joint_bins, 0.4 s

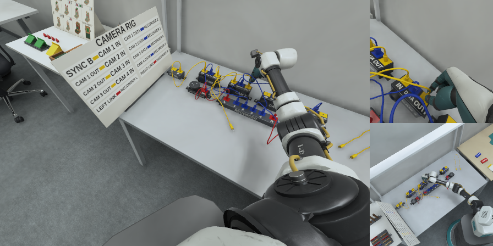R joints 32 53 63 41 -61 26, 510 -673 884, 14 15 -98, 73 -69 0, 0, tips 15 38 125, 16 57 126, 7 44 74, -10 40 66, -21 39 59. Torso joints 310. Base. Head -29 50. Camera 88 -43 1402, 52 -31 -80, -48 -88 3

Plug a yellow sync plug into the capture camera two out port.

127 127 124 128 133 126 0 129 141 125 130 119 124 128 128 125 128 128 125 128 128 126 128 128 128 128 128 128
